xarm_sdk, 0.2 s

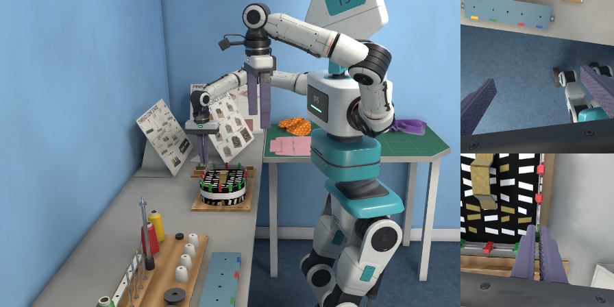R 519 -287 128, 0 0 -100, 93 -36 0, 7. L 430 329 463, 0 0 -100, 0 -100 0, 128. Base. Camera 705 1496 790, -15 -93 -34, -98 18 -4
right.set_servo_cartesian([519.0, -286.9, 127.7, -179.7, 0.1, 69.2])
right.set_gripper_position(46)
left.set_servo_cartesian([430.4, 329.3, 463.0, 180.0, -0.1, 0.0])
left.set_gripper_position(850)
base.move(0.0, 0.0, 0.0)

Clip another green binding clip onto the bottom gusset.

right.set_servo_cartesian([519.0, -286.9, 121.7, -179.7, 0.1, 69.7])
right.set_gripper_position(0)
left.set_servo_cartesian([430.4, 329.4, 462.9, 179.9, 0.0, 0.0])
base.move(0.1, 0.0, 0.0)
